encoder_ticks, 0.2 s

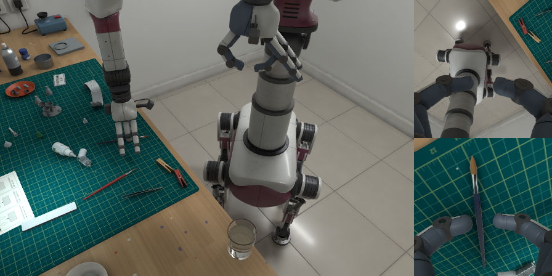R joints 100 30 -17 104 -62 22 5, 336 -466 19, 13 6 -99, 90 41 14, 22, tips 0 -21 129, 23 100 131, 0 19 131, -23 100 131. L joints 121 -1 68 86 124 73 -14, 452 -86 397, 0 0 -100, 0 -100 0, 20, tips 0 20 129, 23 -102 130, 0 -18 130, -23 -102 130. Torso joints 306. Camera 1047 -59 756, -71 -14 -69, -20 98 1
3185,2392,1849,3234,1338,2294,2108,22,0,-21,129,23,100,131,0,19,131,-23,100,131,3422,2035,2825,3023,3456,2881,1886,20,0,20,129,23,-102,130,0,-18,130,-23,-102,130,306

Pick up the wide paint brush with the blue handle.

3157,2394,1858,3215,1346,2302,2103,13,0,-17,127,23,97,133,0,13,128,-23,97,133,3422,2035,2825,3023,3456,2881,1886,22,0,21,128,23,-103,129,0,-19,130,-23,-103,129,306
